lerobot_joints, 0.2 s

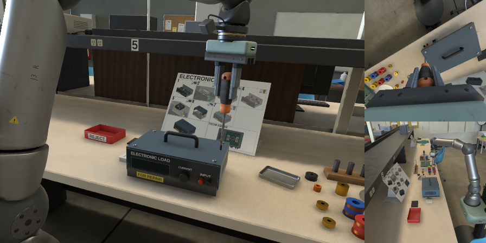R joints 10 11 -35 82 6 89 160, 397 -290 284, 0 0 -100, 42 91 0, 32. Torso joints 442. Base. Camera -194 -362 388, 91 28 -30, 31 -95 6
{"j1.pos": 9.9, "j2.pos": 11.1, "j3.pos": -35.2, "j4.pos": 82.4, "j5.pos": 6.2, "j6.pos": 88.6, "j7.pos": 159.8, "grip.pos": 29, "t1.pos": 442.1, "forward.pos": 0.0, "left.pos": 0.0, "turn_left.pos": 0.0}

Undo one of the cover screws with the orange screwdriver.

{"j1.pos": 8.7, "j2.pos": 9.1, "j3.pos": -35.0, "j4.pos": 84.2, "j5.pos": 5.0, "j6.pos": 88.5, "j7.pos": 161.2, "grip.pos": 20, "t1.pos": 442.1, "forward.pos": -0.1, "left.pos": 0.0, "turn_left.pos": 0.0}
